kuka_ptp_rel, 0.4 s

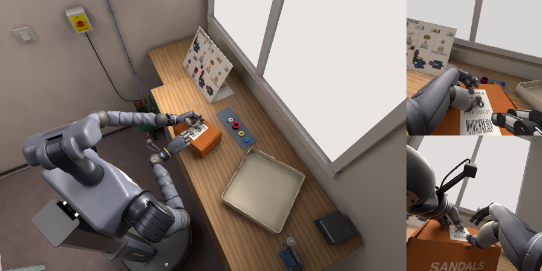R joints 11 3 -62 94 -82 -77 101, 506 21 140, 87 -4 -50, 45 -36 82, 29, tips 15 25 125, 24 69 126, 6 69 125, -10 40 66, -22 39 59. L joints 43 35 -69 90 6 -16 104, 608 15 117, 20 -78 -59, -97 -6 -24, 15, tips 16 -32 123, 23 -67 125, 5 -57 120, -10 -40 66, -21 -39 59. Torso joints 802. Base. Camera 61 -441 1223, 39 31 -86, 60 -80 -2

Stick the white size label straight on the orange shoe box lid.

R: PTP_REL {A1 -3.09, A2 3.99, A3 -0.12, A4 9.00, A5 -0.11, A6 -0.77, A7 -4.05}
R: GRIP(50.0)
R: SET_thumb({thumb_x 0.0, thumb_y -3.5, thumb_z 0.0})
R: SET_index({index_x 0.0, index_y 4.0, index_z 0.0})
R: SET_middle({middle_x 0.0, middle_y 3.5, middle_z 0.0})
L: PTP_REL {A1 1.81, A2 2.24, A3 -0.47, A4 4.82, A5 2.36, A6 -3.23, A7 -0.23}
L: GRIP(40.8)
L: SET_thumb({thumb_x 0.7, thumb_y 2.9, thumb_z -0.2})
L: SET_middle({middle_x 0.5, middle_y -6.7, middle_z 3.6})
